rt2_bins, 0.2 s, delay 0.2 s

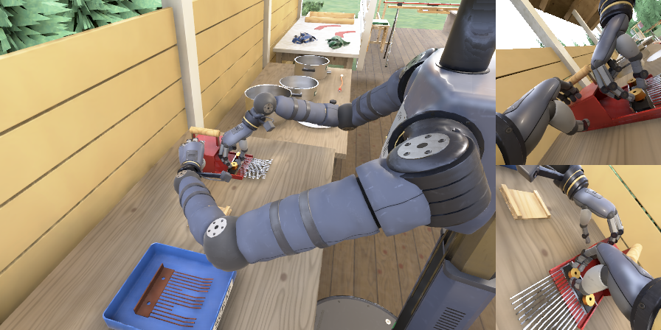R 560 -126 42, 1 2 -100, 76 65 2, 18, tips 14 31 124, 24 63 125, 6 64 125, -10 41 58, -21 40 53. L 656 -70 67, 35 -63 -69, -33 61 -72, 48, tips 15 -15 124, 21 -78 125, 4 -79 125, -13 -79 122, -28 -81 110. Base. Camera 157 630 628, 35 -74 -57, -91 -42 0

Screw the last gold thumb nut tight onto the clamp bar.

0 128 128 128 127 128 45 247 128 128 128 128 128 128 128 128 128 128 128 128 128 129 127 128 128 128 128 128 128 167 128 128 128 128 128 128 128 128 128 128 128 128 128 128 128 128 128 128
